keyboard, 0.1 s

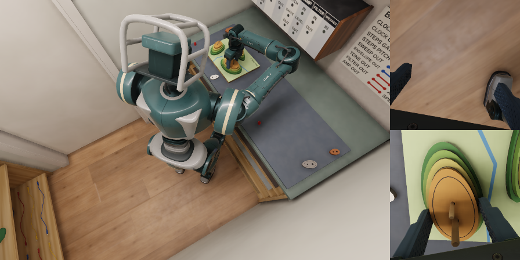R 144 906 789, 0 100 0, 71 0 71, 62. L -420 1433 652, 0 100 1, 93 1 -36, 110. Base. Camera 1773, -8 92 38, 100 8 0

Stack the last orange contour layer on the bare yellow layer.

R> z10
